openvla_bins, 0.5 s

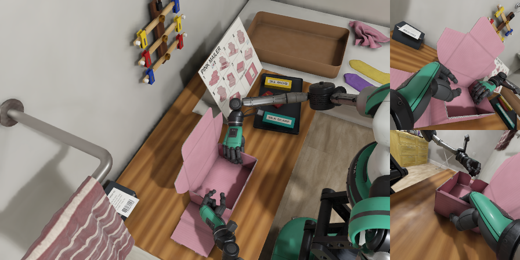R 187 119 1382, 26 84 48, -40 55 -74, 2, tips 21 44 120, 21 61 125, 4 59 124, -13 58 121, -28 64 108. L 80 226 1196, 35 -57 74, 93 29 -21, 6, tips 15 -32 125, 15 -62 126, 6 -44 74, -10 -40 66, -21 -39 60. Base. Camera 1195, -4 -62 -79

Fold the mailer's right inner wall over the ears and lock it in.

128 130 130 128 128 128 10 128 109 138 129 145 135 128 136 131 128 131 129 127 129 128 128 128 128 128 128 128 15 128 128 128 128 128 128 128 128 128 128 128 128 128 128 128 128 128 128
